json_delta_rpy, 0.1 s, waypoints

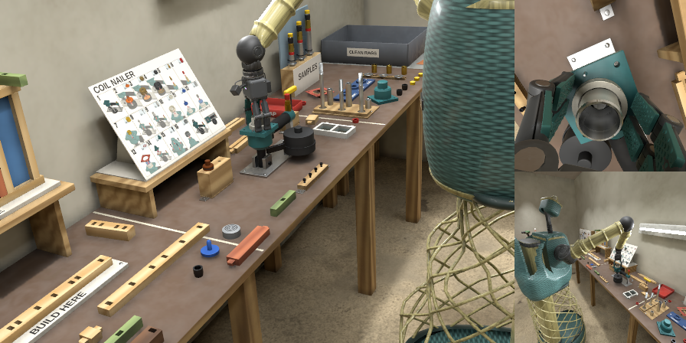R 682 -320 158, 0 0 -100, 52 -85 -1, 69. Base. Camera 275 1486 845, 21 -88 -42, -98 -19 -9

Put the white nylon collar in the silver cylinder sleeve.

{"arm": {"position": {"x": 0.4, "y": 2.1, "z": 27.5}, "rotation": {"roll": 0.0, "pitch": -0.3, "yaw": -0.2}}, "base": {"forward": -0.1, "left": 0.0, "turn_left": 0.0}}
